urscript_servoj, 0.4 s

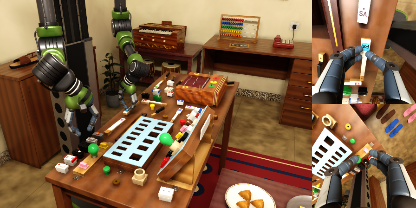R joints 36 5 97 41 -106 89, 443 -398 1019, 0 0 -100, -42 -91 0, 24, tips 0 -21 145, 12 20 147, -12 20 147. L joints -34 -12 85 28 -103 43, 239 55 848, 0 0 -100, -98 -19 0, 6, tips 0 12 145, 12 -11 147, -12 -11 147. Torso joints 839. Base. Camera 1099 -889 1511, -52 72 -45, 81 58 0
servoj([0.6277, 0.0787, 1.6989, 0.7149, -1.8508, 1.5610]) # right
rq_move(207) # right
set_thumb([0.000, -0.021, 0.145]) # right
set_index([0.012, 0.020, 0.147]) # right
set_middle([-0.012, 0.020, 0.147]) # right
servoj([-0.5847, -0.2144, 1.4910, 0.4829, -1.7899, 0.7556]) # left
rq_move(243) # left
set_thumb([0.000, 0.012, 0.145]) # left
set_index([0.012, -0.011, 0.147]) # left
set_middle([-0.012, -0.011, 0.147]) # left
set_torso([0.839])
set_base([0.000, 0.000, 0.0000])

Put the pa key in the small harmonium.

rq_move(206) # right
servoj([-0.5854, -0.2193, 1.5112, 0.4845, -1.8036, 0.7639]) # left
rq_move(255) # left
set_thumb([0.000, 0.006, 0.143]) # left
set_index([0.012, -0.006, 0.145]) # left
set_middle([-0.012, -0.006, 0.145]) # left
set_base([0.000, 0.000, 0.0001])
